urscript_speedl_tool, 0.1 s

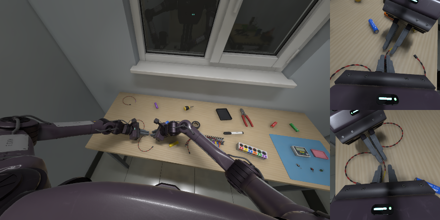R -82 693 356, -63 74 24, 35 0 93, 16. L -123 696 361, 75 64 15, 19 0 -98, 4. Camera 711, 0 77 63, 100 0 0

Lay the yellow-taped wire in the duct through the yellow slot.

speedl(in_tool([0.000, 0.000, 0.000, 0.00, 0.00, 0.00]), a=5) # right
rq_move(226) # right
speedl(in_tool([0.000, 0.000, 0.000, 0.00, 0.00, 0.00]), a=5) # left
rq_move(244) # left
